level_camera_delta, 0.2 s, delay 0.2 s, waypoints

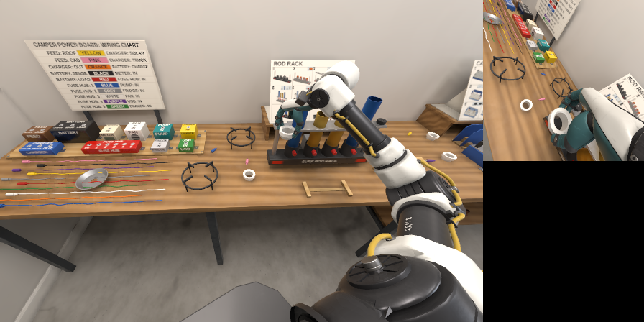R 163 360 529, -1 100 0, -59 0 81, 48, tips 15 14 124, 24 76 125, 6 76 125, -10 42 56, -22 42 51. Base. Head -28 42. Camera 649, 1 70 72, 100 -1 0

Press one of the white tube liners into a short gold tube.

R500500500500500500485t503538489i498480495m500481494r501499500l500500500 B476475416 E500500
